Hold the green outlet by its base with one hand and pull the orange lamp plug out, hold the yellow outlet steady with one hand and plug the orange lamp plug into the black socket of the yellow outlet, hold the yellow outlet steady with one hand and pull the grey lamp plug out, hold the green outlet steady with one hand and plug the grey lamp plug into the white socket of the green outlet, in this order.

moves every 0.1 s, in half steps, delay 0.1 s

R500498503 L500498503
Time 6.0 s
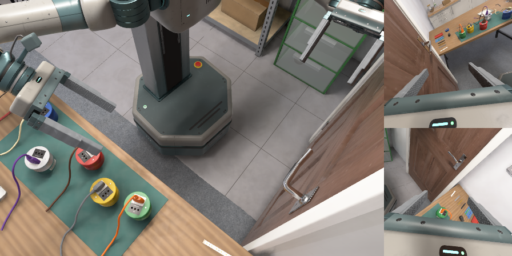C564 R451653326576559474499461408128e350654398 L584667372449554433434525571128e631697468

R500502503 L500504503
R500516503e500518497 L500516503e500518500
R500534503e501536498 L500534503e500536500
R500552503e500552500 L500552503e499554502
R500560503e499554504 L500562503e497562503
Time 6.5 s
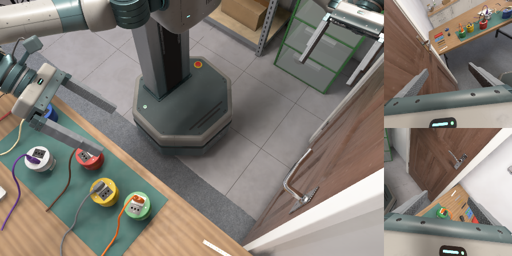C564 R451656326576559474499461408128e350657398 L584670372449554433434525571128e631700468

R500558503e500554503 L500558503e499560502
R499558504e499556502 L500558503e499560502
R500552503e501554498 L500554503e500556500
R500548503e501554496 L500550503e501554498
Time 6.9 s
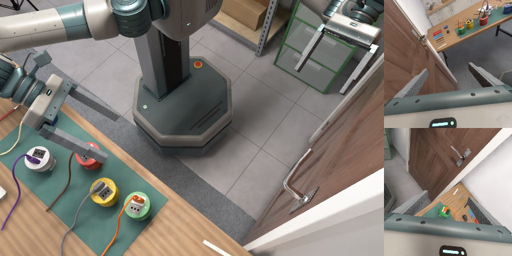C564 R451666326576559474499461408128e349666399 L584679372449554433434525571128e631709468

R500538503e502550491 L500538503e502544494
L500522503
hold
hold
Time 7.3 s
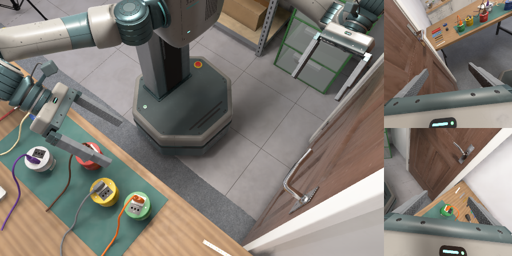C564 R451673326576559474499461408128e350674398 L584687372449554433434525571128e631717468

hold
R500500503483488507462 L480506493499500502462
R500502503465474513500 L458510482498500506500
R500502503439454522500 L431518470498500509500
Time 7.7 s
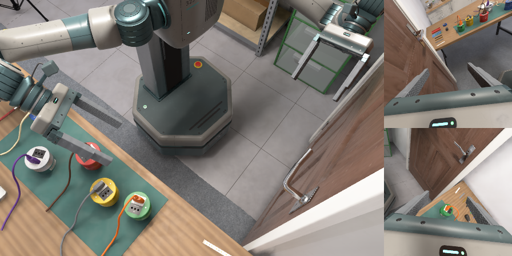C564 R451673326576560474502457410104e350675398 L582687372449554433434525571107e631717467

R499500502421440527500 L415520464498500511500
R500498503409430532500e513548464 L406524459498500511500
R499498504405426534500 L402522458497500513500
R496500499403424536500 L403524456497500513500
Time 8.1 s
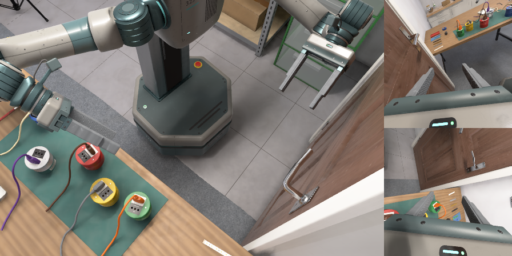C564 R451673326576559473536427442090e351680395 L569691365446550433432521570090e625722461

R488508492403424536500 L403524456498500514500e440544451
R471520478403424536500 L405522458497500513500e437544451
R456536465406426535500 L406522459497500513500
R443548453408428534500 L408522460498500511500
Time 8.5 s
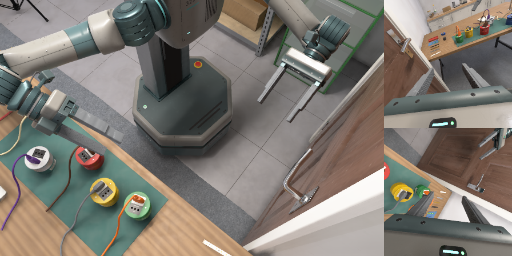C564 R448675324576559473563422508090e352688391 L553695357442545432431517570090e616729453

R435558444410430534500e510554498 L410522460498500511500
R433562443410428534500e512550492 L410522460498500511500
R436564445410426534500e513550490 L409520459497500513500
R441564452413422536500e515534479 L409522459497500513500
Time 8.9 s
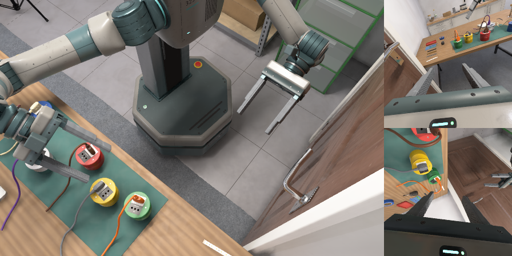C564 R438685314577559474558453566090e354697390 L538699350439541432430513570090e607734447

R447562457416416539500e519518463 L409522459497500513500
R453560465422408541500e520500449 L406522459497500513500
R458560472428402541500e521486442 L405522458498500511500
R466560478442406537500e522476437 L405522458498498511500
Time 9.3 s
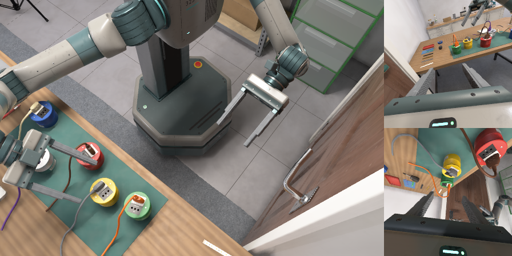C564 R430695307575564483521501598090e357701385 L523703343436535432430509570090e595740441

R471558485465420531500 L405522458497498513500
R478554492488440526500 L405524458498498514500
R486550498506458524500 L403524456497500513500
R492546503517470523500 L404524455498500511500
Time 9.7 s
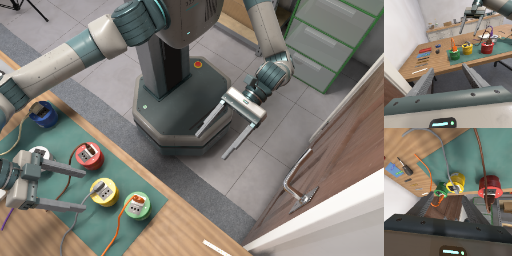C564 R425705304567574501476520595090e360697376 L508707335434530431428504570090e582745437

R499540507523476522500 L406524453497500510500e436506476
R502532510521480521500 L414526455498500509500e453498478
R504522511517484517500 L427526459499500507500e469490478
R502514510511490512500 L447520470e480488483
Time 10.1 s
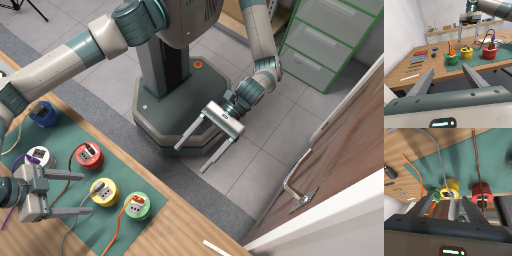C564 R425712305556581519461505592090e364690368 L493712327432526431429501570090e571747433

L469510484e491490489
Le497496495
R502498504502500501500 L497500500
hold
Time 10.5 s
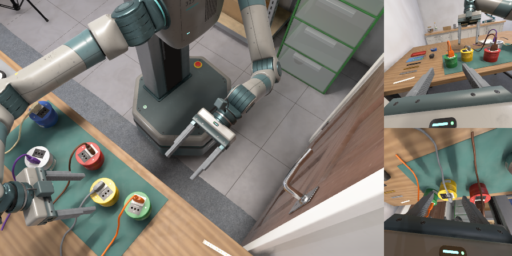C564 R425714305552582524458500591090e365688365 L487714323432525431429500570090e569745431

hold
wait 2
R499496504 L500496506499500502500
L500494506
R500496506
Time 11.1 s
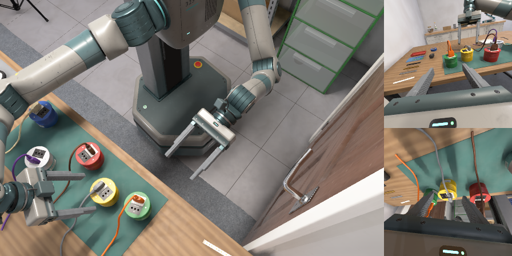C564 R425714305552582524458499591090e365688365 L487714323432525431429500570090e569745431

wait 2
R500496503
hold
R500500503
R509514505
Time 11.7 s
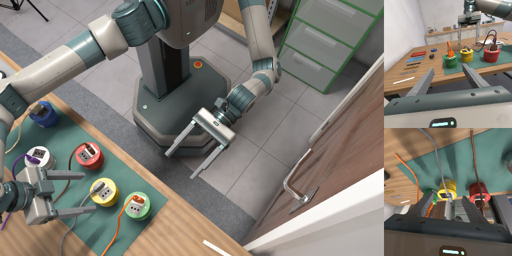C564 R425713306552582524458500591090e365688365 L487714324432524431429500570090e569746431

R519530508
R529544512497500500500
R532550515
R534550516
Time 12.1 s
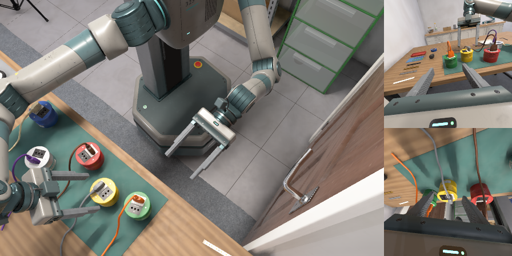C564 R427717306552582524458500591090e365688366 L487714324432524431429500570090e569746431

R531546516e495514512
R528540514
R524534512
R516522509
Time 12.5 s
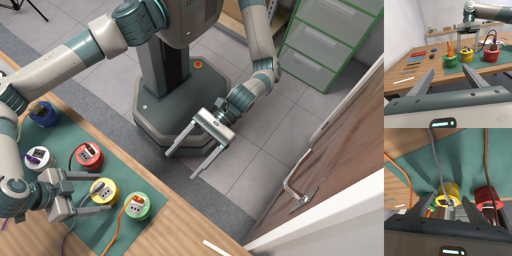C564 R433726309552582524458500591090e364690368 L487714324432524431429500570090e569745431

hold
hold
hold
hold
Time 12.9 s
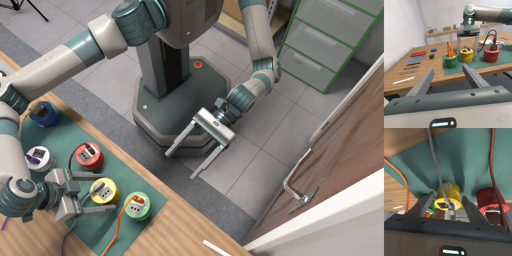C564 R434729309552582523458501591090e363691369 L487714324432524431429500570090e569745431

R500496503500500500460
R500496503500500500460
R500498503500502500460
R500496503500500500490
R508494509500504500490
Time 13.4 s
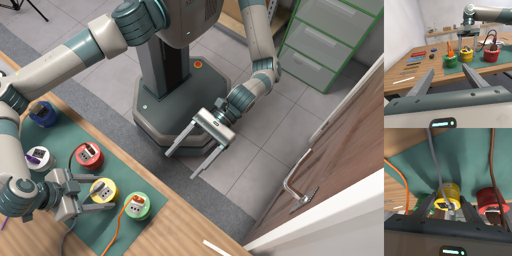C564 R435729309552582523459500591074e363691369 L487714324432524431429500570090e569745431

R518490518500512500490
R534488534500524500500
R549488547500534500500
R558492558500542500500e476528553
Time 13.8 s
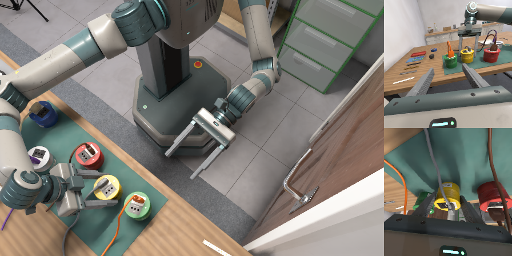C564 R438728312553582519466500594074e362691371 L487714324432524431429500570090e569745431

R563494562500544497500e479534555
R557498557500540497500
R544502543500532497500
R528504529501520498500
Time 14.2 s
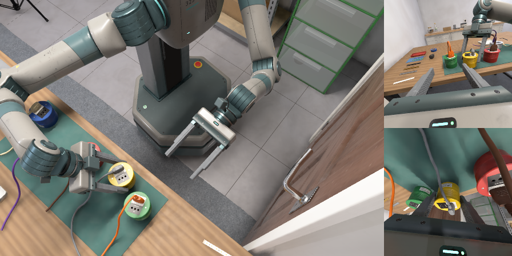C564 R447728322556583506489501599074e358696380 L487714324432524431429500570090e569745431

R515502516
hold
R502498504
hold
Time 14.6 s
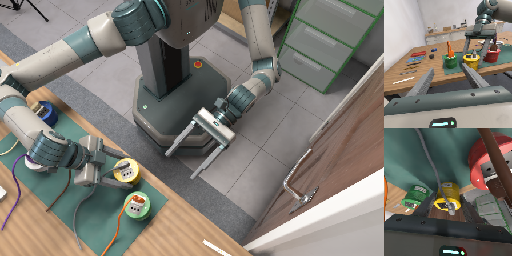C564 R450729324557582503495500600074e357697383 L487714324432524431429500570090e569745431

hold
R500498503500500500516
hold
hold
hold
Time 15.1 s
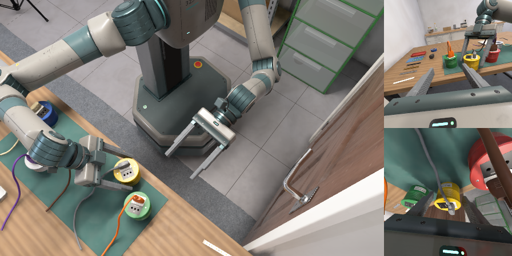C564 R450729324557582503495500600090e357697383 L487714324432524431429500570090e569745431

R493486502
R477466502
R462442501
R448424500e497500503
R450414497500506500500e500498497
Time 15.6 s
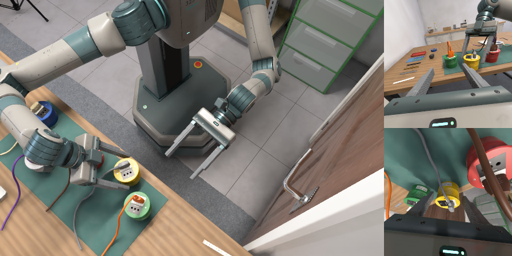C564 R447725324557582502495500600090e357697384 L487714324432524431429500570090e569745431

R461416490500514500500
R482426482500526500500
R502440473500536500500
R517456465500544500500
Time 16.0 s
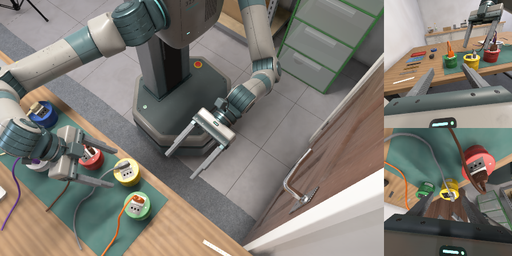C564 R440712322557582499502500600090e357696383 L487714324432524431429500570090e569746431

R528472455500548500500e506486481
R533486449500550500500e510486477
R536494446500550500500e509484474
R535506451498550499500e508484478
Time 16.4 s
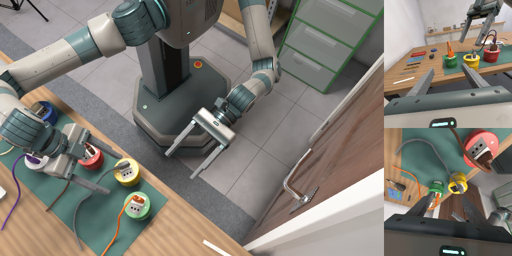C564 R444706315555582484528500596090e357693380 L487714324432524431429500570090e569745431

R531520455497550500500e506486484
R524528463497546500500
R520534470498540499500
R514530481498528499500
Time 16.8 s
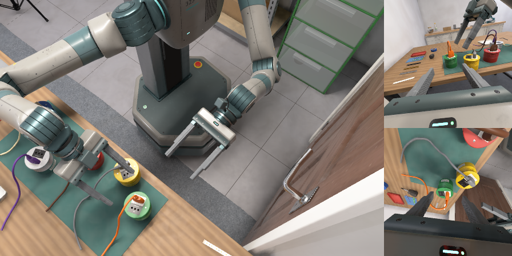C564 R449709307548582469553500585090e359690377 L487714324432524431429500570090e569745431

R509518489
hold
R502500501500502500500
hold
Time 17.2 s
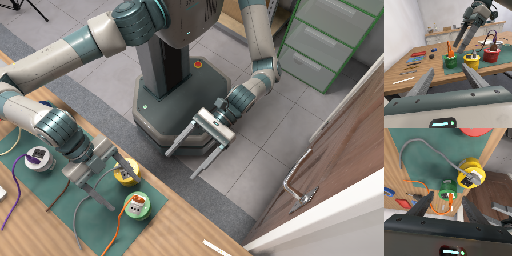C564 R451713304544582464563500577090e359690376 L487714324432524431429500570090e569745431

R500498503
R502500501
R510514495
R518530489
R524544484
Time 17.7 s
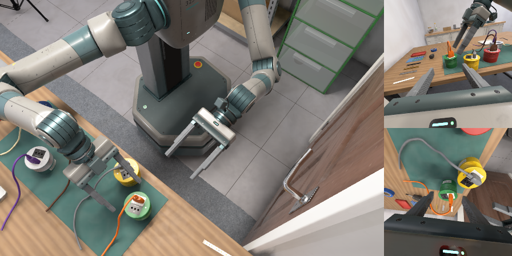C564 R452715304544582464564500577090e359689376 L487714324432524431429500570090e569745431

R527550481e510500482
R527550481e510500482
R527548481
R523540483
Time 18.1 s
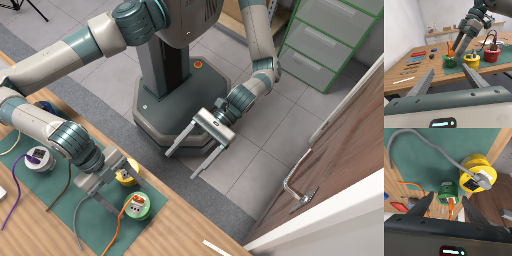C564 R456723300544582464564500577090e360689374 L487714324432524431429500570090e569745431

R520534486
R513522490
hold
hold
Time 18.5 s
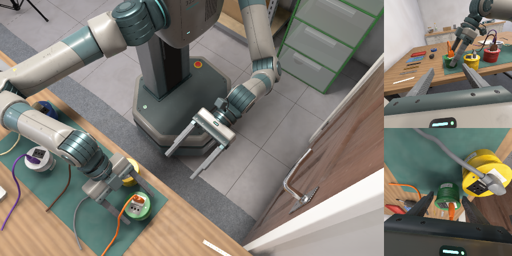C564 R459729298544582464564500577090e362687371 L487714324432524431429500570090e569745431

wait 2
R500496503500500500460
R500496503500500500460
R500496503500500500460
hold
R500498503500500500460
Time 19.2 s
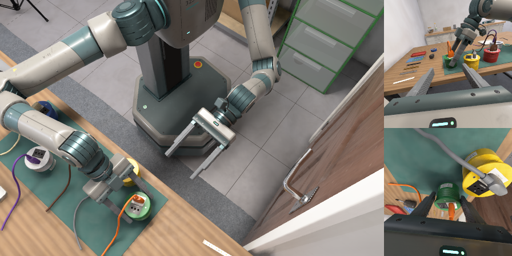C564 R459729297544582464564500577074e362687371 L487714324432524431429500570090e569745431

R500498503500500500490
R503494505500504500490
R509490508500514500490
R516488512500524500500
R524488515500534500500
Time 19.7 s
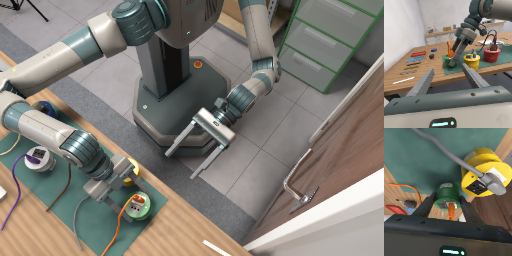C564 R460729298543582463565500576074e362687370 L487714324432524431429500570090e569745431

R528492519500540500500
R530494523500542500500
R529498522498538499500
R523502517498530499500
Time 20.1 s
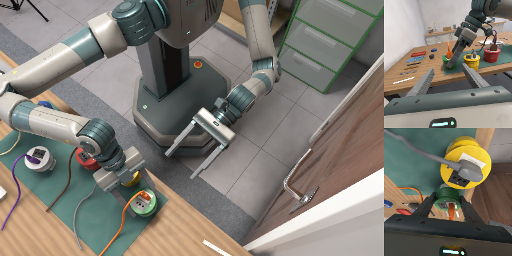C564 R464728300534582455580500560074e365684366 L487714324432524431429500570090e569745431

R515504513498520499500
hold
R503500505500506500500
hold
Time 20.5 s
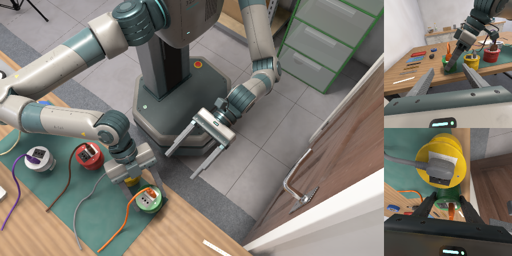C564 R467729302528582450587500549074e368682361 L487714324432524431429500570090e569745431

hold
hold
R500496503500500500516
hold
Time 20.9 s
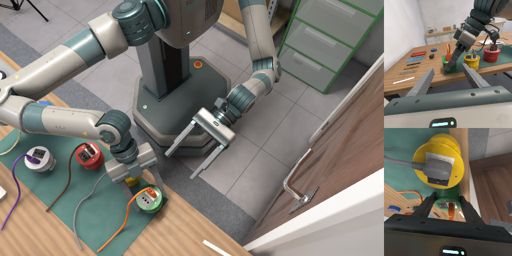C564 R467729302527582450588500548074e368682361 L487714324432524431429500570090e569745431

hold
hold
R499496504
R494480513e495508506
R486462525e491512513
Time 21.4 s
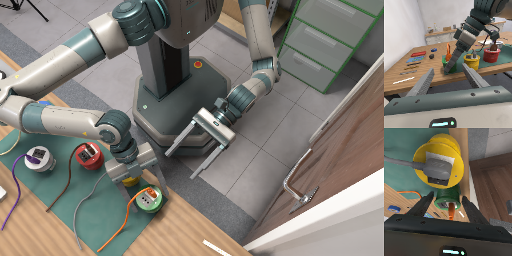C564 R467729303527582450588500548090e368682361 L487714324432524431429500570090e569745431

R481442537500498500500e487518518
R480430541498496499500 L497498500
R481426537496486499500 L487504491
R486430528494474498500 L473512479e493484483
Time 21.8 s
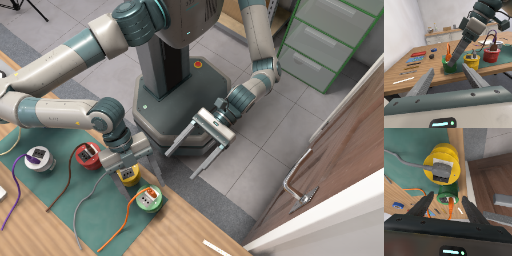C564 R464720308528582450587500549090e366685363 L487714324432524431429500570090e569745431

R490432521492464493500 L456520468e492472475
R494436516491458492500 L447526460501498498500e493462468
R497442513491458492500 L449526458e492460467
R495450512492464493500 L455522464e485470471
